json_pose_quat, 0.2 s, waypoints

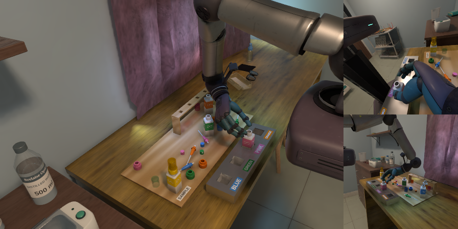R 318 -71 105, -79 -4 -61, -5 100 -1, 42, tips 15 18 124, 24 75 125, 6 75 125, -10 41 65, -22 39 59. Base. Camera 61 619 635, 53 -65 -54, -81 -58 -9
{"arm": {"position": [0.318, -0.071, 0.105], "rotation": [0.440, 0.019, -0.898, 0.013], "gripper": 0.042, "thumb": [0.015, 0.018, 0.124], "index": [0.024, 0.075, 0.125], "middle": [0.006, 0.075, 0.125], "ring": [-0.010, 0.041, 0.065], "little": [-0.022, 0.039, 0.059]}, "base": [0.000, 0.000, 0.000]}

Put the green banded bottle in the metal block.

{"arm": {"position": [0.393, -0.082, 0.120], "rotation": [0.223, 0.197, -0.954, 0.046], "gripper": 0.043, "thumb": [0.015, 0.016, 0.124], "index": [0.024, 0.077, 0.125], "middle": [0.006, 0.078, 0.125], "ring": [-0.010, 0.040, 0.066], "little": [-0.021, 0.039, 0.058]}, "base": [-0.001, 0.000, 0.000]}
